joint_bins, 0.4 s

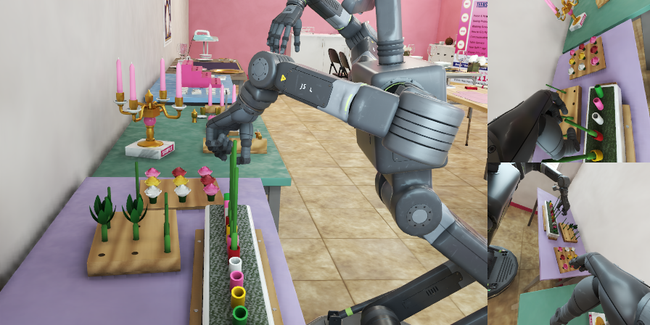R joints 37 110 15 109 145 -89 -27, 290 -329 397, 0 0 -100, 50 86 0, 96, tips 15 -12 123, 21 106 124, 4 106 125, -13 107 122, -28 104 102. L joints 126 78 -101 123 93 -66 -1, 438 288 199, 8 17 -98, -71 70 6, 16, tips 17 -25 107, 17 -69 107, 6 -43 74, -10 -41 65, -22 -40 59. Torso joints 180. Base. Camera 385 1259 501, 2 -96 -29, -100 -3 3

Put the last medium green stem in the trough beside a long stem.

128 128 128 128 128 128 128 255 128 128 128 128 128 128 128 128 128 128 128 128 128 128 128 145 115 125 119 137 121 138 44 128 128 128 128 128 128 128 128 128 128 129 129 129 129 129 128 128 128 128
